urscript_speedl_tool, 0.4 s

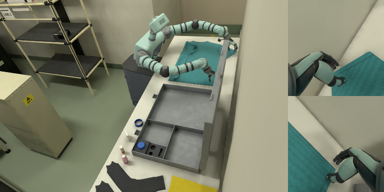R 375 1138 1285, -3 100 2, 93 4 -37, 38, tips 12 14 104, 18 65 105, 4 65 105. L 640 1136 1683, 4 100 -2, -79 5 61, 36, tips 13 -15 105, 18 -63 105, 3 -63 105. Base. Camera 1173, -12 68 72, 99 17 0

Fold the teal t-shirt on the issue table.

speedl(in_tool([-0.001, 0.006, 0.031, 0.00, 0.00, 0.00]), a=5) # right
rq_move(132) # right
set_thumb([0.000, 0.000, 0.000]) # right
set_index([0.000, 0.000, 0.000]) # right
set_middle([0.000, 0.000, 0.000]) # right
speedl(in_tool([0.000, -0.007, 0.032, -0.09, 0.03, 0.15]), a=5) # left
rq_move(142) # left
set_thumb([0.000, 0.000, 0.000]) # left
set_index([0.000, 0.000, 0.000]) # left
set_middle([0.000, 0.000, 0.000]) # left
set_base([0.000, 0.000, 0.000])
